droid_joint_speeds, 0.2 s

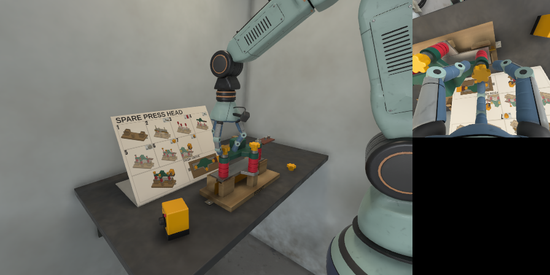R joints 10 0 114 2 55 -39, 369 -61 174, -1 0 -100, 88 48 -1, 47, tips 0 -32 147, 28 16 147, -27 16 146. Torso joints 188. Base. Camera 140 510 391, 44 -85 -29, -89 -46 1

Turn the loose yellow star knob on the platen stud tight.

[0.01, 0.00, 0.00, 0.01, 0.00, -2.01, 0.67, 0.000, 0.000, 0.000, 0.000, 0.000, 0.000, 0.000, 0.000, 0.000, 0.000, 0.000, 0.000, 0.00]
